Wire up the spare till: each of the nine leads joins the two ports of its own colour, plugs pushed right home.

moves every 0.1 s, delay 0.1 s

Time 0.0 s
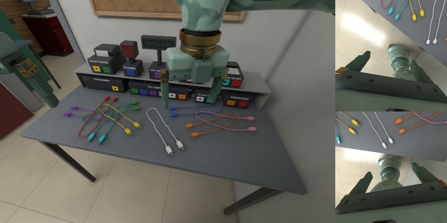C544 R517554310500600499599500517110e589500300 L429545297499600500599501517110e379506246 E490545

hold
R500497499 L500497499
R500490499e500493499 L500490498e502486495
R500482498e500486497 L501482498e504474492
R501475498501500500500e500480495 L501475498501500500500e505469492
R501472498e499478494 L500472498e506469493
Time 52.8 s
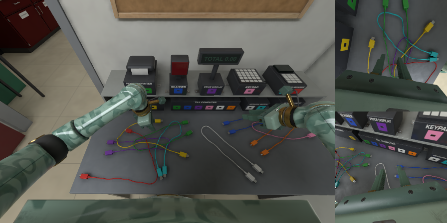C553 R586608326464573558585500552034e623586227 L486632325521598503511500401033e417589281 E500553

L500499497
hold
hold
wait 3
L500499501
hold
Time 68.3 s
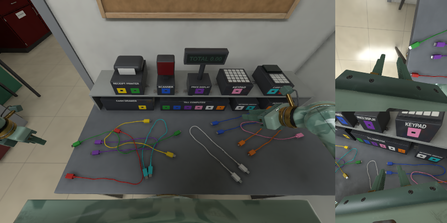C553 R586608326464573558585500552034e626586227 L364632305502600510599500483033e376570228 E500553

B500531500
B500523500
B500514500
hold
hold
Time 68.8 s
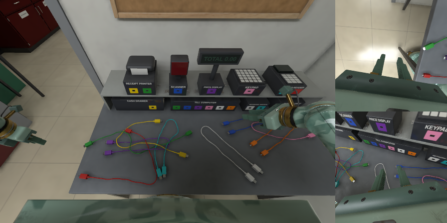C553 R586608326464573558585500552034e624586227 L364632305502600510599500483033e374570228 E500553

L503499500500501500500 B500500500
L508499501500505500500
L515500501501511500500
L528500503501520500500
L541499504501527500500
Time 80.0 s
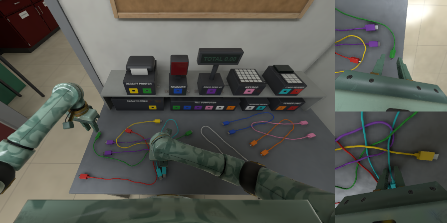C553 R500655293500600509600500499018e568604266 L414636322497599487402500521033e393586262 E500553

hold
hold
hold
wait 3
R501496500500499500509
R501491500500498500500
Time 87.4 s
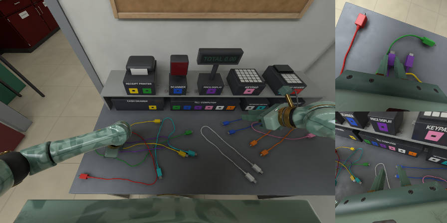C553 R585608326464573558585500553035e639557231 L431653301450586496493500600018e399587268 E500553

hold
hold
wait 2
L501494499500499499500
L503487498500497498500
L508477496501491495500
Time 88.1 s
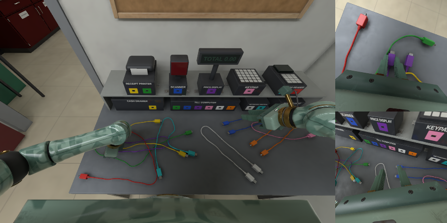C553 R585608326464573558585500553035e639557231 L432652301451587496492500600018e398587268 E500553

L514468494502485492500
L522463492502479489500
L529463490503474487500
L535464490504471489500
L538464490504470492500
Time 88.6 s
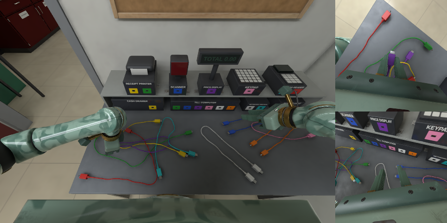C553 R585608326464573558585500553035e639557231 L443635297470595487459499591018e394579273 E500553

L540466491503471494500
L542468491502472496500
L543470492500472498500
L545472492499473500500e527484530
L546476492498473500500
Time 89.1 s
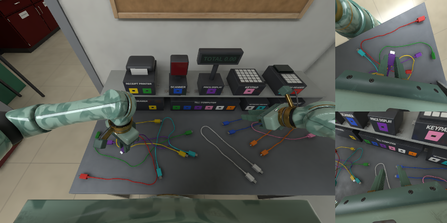C553 R585608326464573558585500553035e639557231 L464618293486597480419500558018e400568287 E500553

L547479491498472501500
L549483491497471501500
L551487491495471501500
L552492491494471500500e535501512
L552496491493471499500e533508507
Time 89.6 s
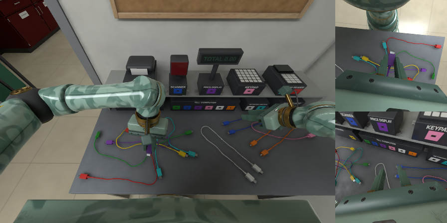C553 R585608326464573558585500553035e639557231 L490609288496595469401499510018e419561300 E500553

L553502491492471498500e531514502
L553507491491471497500
L552513490490471496500
L550519491490471494500
L548524491490472493500
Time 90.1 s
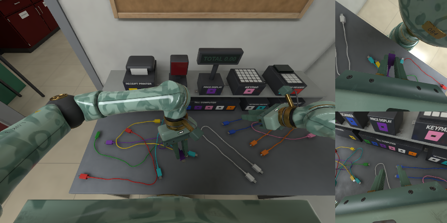C553 R585608326464573558585500553035e639557231 L518612283518589457409499459018e435568301 E500553

L545528492491473492500
L543531492492475491500
L541533493493476491500e510542466
L538536494495476492500
L535538495497477494500
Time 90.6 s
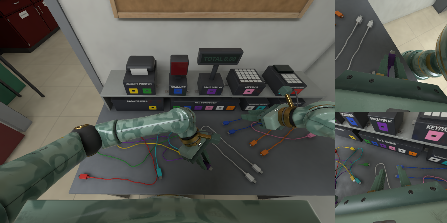C553 R585608326464573558585500553035e639557231 L541627279549577459437499423018e443587288 E500553

L528541497500480498500
L520542499503483503500
L507539502505486509500
L496535504506489513500
L490524504506493512500
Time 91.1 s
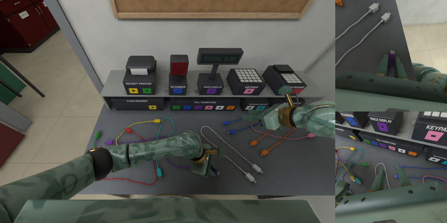C553 R585608326464573558585500553035e639557231 L552647278555580478464499407018e450599275 E500553

L490514503504497508500
L494506502502499504500
hold
hold
L500499499500500500504
hold
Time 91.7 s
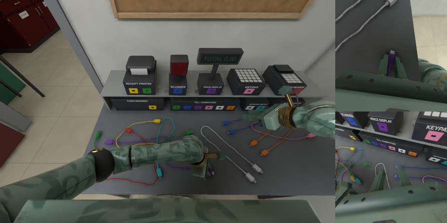C553 R585608326464573558585500553035e639557231 L549653279548586485469500405018e452599274 E500553

L499500500500500500515
L499499500
L498496500
L494489501
L491484502
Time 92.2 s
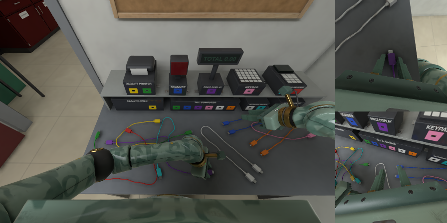C553 R585608326464573558585500553035e639557231 L548652279548586485469500405033e451599274 E500553

L491484503
L493486502
L495492501
hold
hold
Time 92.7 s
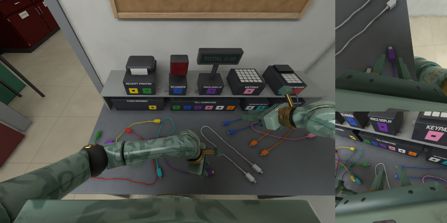C553 R585608326464573558585500553035e639557231 L545645280548586485469500405033e447598277 E500553

hold
L494494502501499504500
L486488504503497510500
L473480508504494516500
L463475513505492521500
L456474521505490522500e496474527
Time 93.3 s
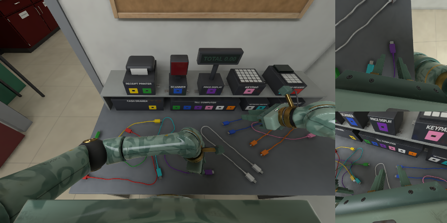C553 R585608326464573558585500553035e639557231 L539640282537592490474500404033e446594282 E500553

L454478528504490520500
L455485534502491515500
L457491538501492511500
L459497540500493506500
L460501540500494501500
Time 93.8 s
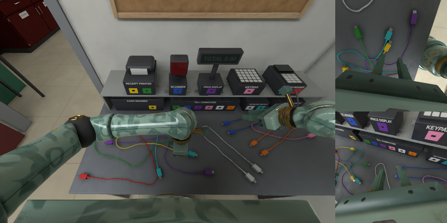C553 R585608326464573558585500553035e639557231 L516631298508600500490500401033e439581294 E500553

L463504540500495497500
L466506542500496494500e470504489
L472507545500497491500
L477508548500498490500
L481509551501498489500
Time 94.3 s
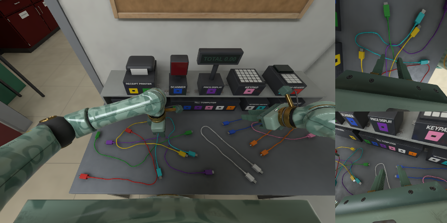C553 R585608326464573558585500553035e639557231 L497634320515599499499499400033e423580291 E500553

L484509551501498489500
L487512544501499490500
L491515535501499492500
L495515521501499495500
L498512509
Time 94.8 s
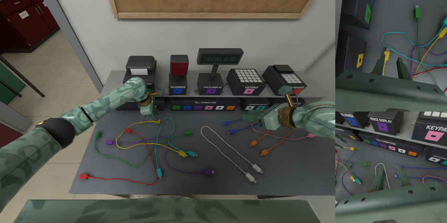C553 R585608326464573558585500553035e639557231 L489640344532595499501499400033e424581291 E500553

L500507502
hold
hold
hold
L500503499
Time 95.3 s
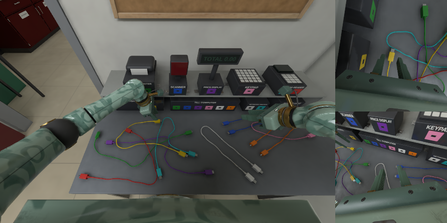C553 R585608326464573558585500553035e639557231 L488644347534594500501500400033e426582290 E500553

L500507499
L500513498500501499500
L500517498
L500518498
L501516498
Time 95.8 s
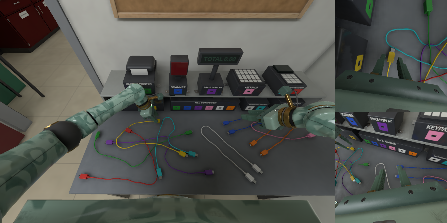C553 R585608326464573558585500553035e639557231 L488650346534594500500500400033e427584289 E500553

L500512499
L500507500
L500503500
hold
hold
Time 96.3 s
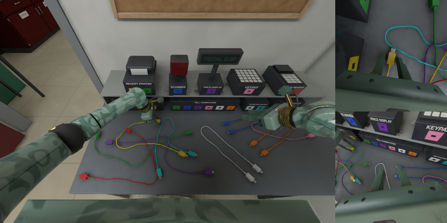C553 R585608326464573558585500553035e639557231 L488655346534594500500500400033e429586288 E500553

L500499499501500500467
hold
L500500500500500500500
hold
hold
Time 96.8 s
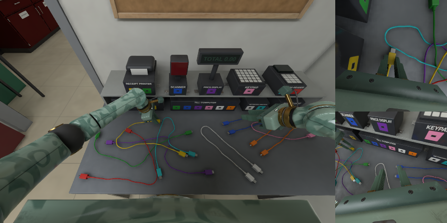C553 R585608326464573558585500553035e639557231 L488655346534594500500500400018e429586288 E500553

hold
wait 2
L499494499500499500500
L497487498500497498500
L493478496500492494500
L488471493501486490500
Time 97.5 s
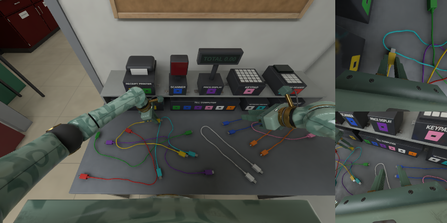C553 R585608326464573558585500553035e639557231 L488652346535594501503500400018e427585288 E500553

L482467491502480487500
L477467489503475485500
L472467487503473486500
L469467485503472490500
L466469483501473497500
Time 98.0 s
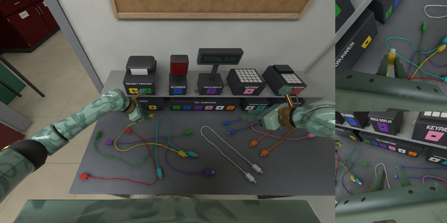C553 R585608326464573558585500553035e639557231 L478635341550584522540500408018e403586274 E500553

L465470481498475502500
L463471479493477506500
L462473477490478509500
L461474475486479511500
L460476474484480512500
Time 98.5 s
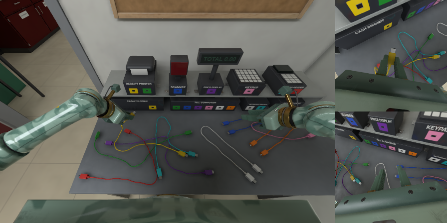C553 R585608326464573558585500553035e639557231 L459619331532587537576500435018e387578264 E500553

L458478473481480511500
L457481471479480510500
L456486470478480509500
L455491468477479508500
L455496468476480506500
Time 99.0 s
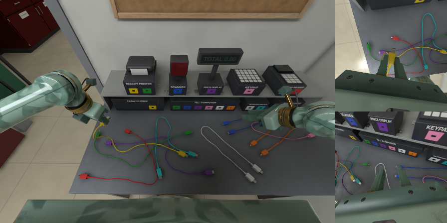C553 R585608326464573558585500553035e639557231 L437609316505599512594499467018e378561265 E500553

L456500469476481504500
L457505470476481502500
L458509470477482501500
L459512471478483500500
L460515472480483498500
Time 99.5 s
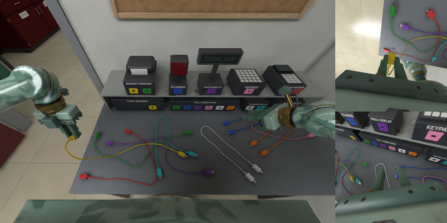C553 R585608326464573558585500553035e639557231 L414610300501596471600499502018e371551257 E500553

L462517474482483497500
L464520475484483497500
L466523477487484497500
L468527479489485496500
L470530482493486497500
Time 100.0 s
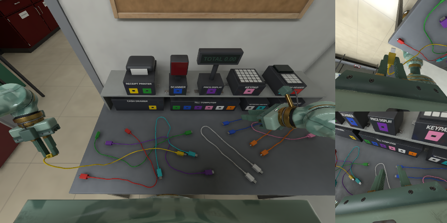C553 R585608326464573558585500553035e639557231 L394620286520581445594500533018e368550250 E500553

L472534486496486498500
L473535495500488501500
L474535506505491504500
L479529522510497507500
L485521536514502509500
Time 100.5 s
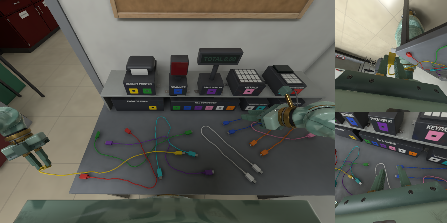C553 R585608326464573558585500553035e639557231 L379638281535577447584500555018e370556250 E500553

L492512547517507511500
L498506553519510511500
L505501555519512510500
L512499554518513509500
L518498552517513507500
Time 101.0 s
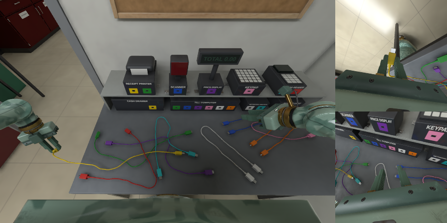C553 R585608326464573558585500553035e639557231 L375645303516594468590500544018e374561257 E500553

L524498549516513506500
L530498546516514505500
L534498543515514504500
L538499539515514503500
L541502534515514502500
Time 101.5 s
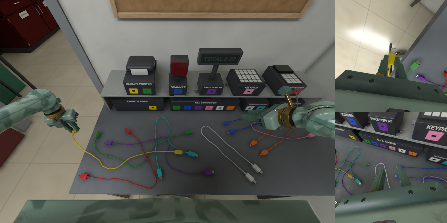C553 R585608326464573558585500553035e639557231 L388645328501600494598500521018e379565264 E500553

L543505528514514501500
L544507522514514501500
L543510516514515500500
L540512510513515499500
L535512505511515499500
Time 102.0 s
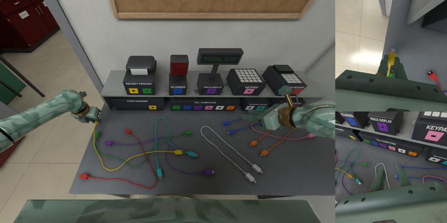C553 R585608326464573558585500553035e639557231 L410649342501598519600500495018e385572268 E500553

L530512502510515499500
L521509500508512498500
L512506499505507498500
L505502499502503499500
L502500500
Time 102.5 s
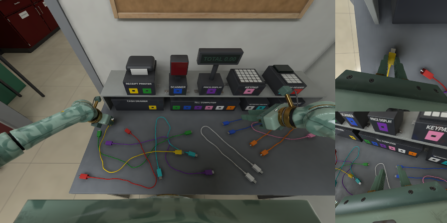C553 R585608326464573558585500553035e639557231 L423654343509594533596500473018e387577266 E500553

hold
hold
L500499500500500500506
hold
L500499499500500500515
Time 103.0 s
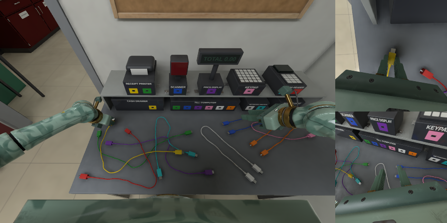C553 R585608326464573558585500553035e639557231 L424654343510594533596500472018e387577266 E500553

L500498499
L499495498
L498487495
L498480492
L498480492
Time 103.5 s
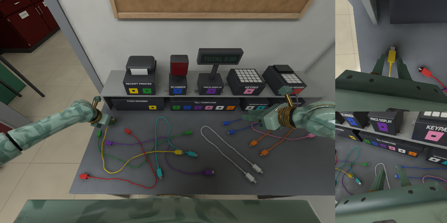C553 R585608326464573558585500553035e639557231 L424652342510594533596500472033e385575265 E500553

L498484494
L499491497
hold
hold
L497496493503499499500
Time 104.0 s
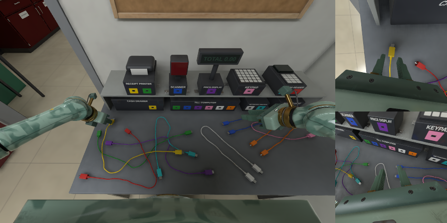C553 R585608326464573558585500553035e639557231 L423645340510594533596500472033e382572263 E500553

L492491485508496498500
L483484475514492497500
L477478467518487497500
L472477466517482497500
L469480472513476498500
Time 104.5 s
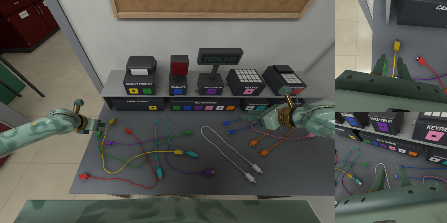C553 R585608326464573558585500553035e639557231 L417638330508586551599501484033e373564249 E500553

L468486485504471499500
L468491498496468499500
L471495507489467497500
L476497511487469495500
L485498510488477495500
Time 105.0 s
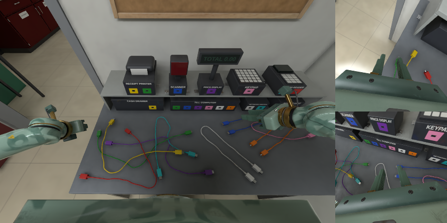C553 R585608326464573558585500553035e639557231 L400631324482584551594499535033e369559243 E500553

L491498507492485496500
L496499503496493498500
hold
hold
hold
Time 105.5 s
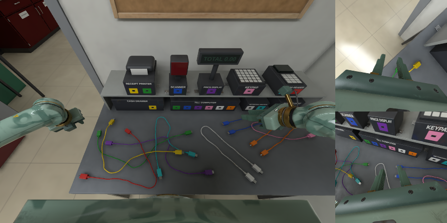C553 R585608326464573558585500553035e639557231 L396631328476591535582500557033e372563249 E500553

B500495500
B500486500
B500476500
B500467499
B500460499
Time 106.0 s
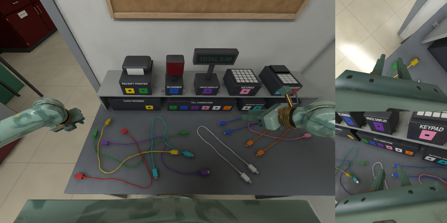C553 R585608326464573558585500553035e638557231 L396631328476591535582500557033e371563249 E500553

B500454500
B500450500
B500447499
B500447499
B501448499
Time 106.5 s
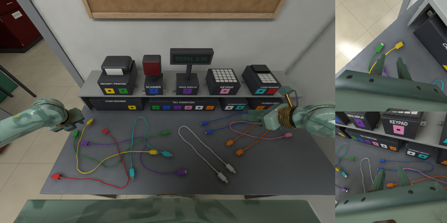C553 R585608326464573558585500553035e636557231 L396631328476591535582500557033e369563249 E500553

B501452499
B500457500
B500464500
B500472500
B500482499
